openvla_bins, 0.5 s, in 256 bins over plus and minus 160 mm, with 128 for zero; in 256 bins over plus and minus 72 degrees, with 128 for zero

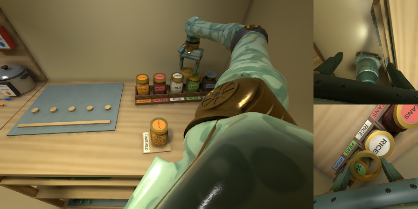R 173 -192 762, 1 72 70, -84 -37 39, 73. L -527 240 318, 3 72 69, 51 -60 61, 110. Base. Head -59 45. Camera 581, 0 -71 -70

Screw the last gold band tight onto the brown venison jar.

128 128 128 128 128 128 156 128 128 128 128 128 128 255 99 111 128 128 128
